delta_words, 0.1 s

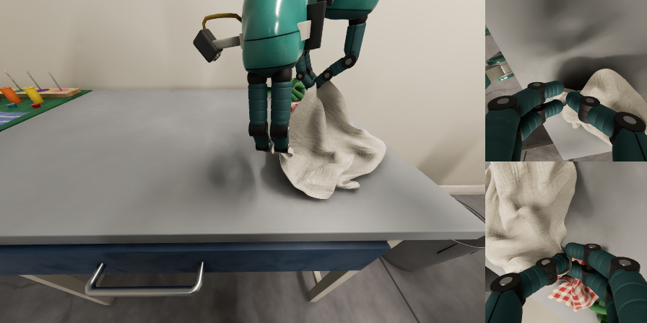R 136 78 327, -1 99 10, -82 -7 56, 0, tips 0 -6 142, 12 7 145, -12 5 144. L 47 122 195, 15 99 -1, 31 -4 95, 2, tips 0 9 142, 12 -11 145, -12 -10 145. Base. Head 0 40. Camera 974, 0 64 76, 100 0 0

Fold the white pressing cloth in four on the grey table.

R left 12 up 36 near 6 tipaway 3 cw 5 tipleft 1t500519489i500483492m500484492 L left 39 up 10 away 7 tipnear 1 ccw 3 tipright 5 open 47t500527503i500478502m500476502 B500500500
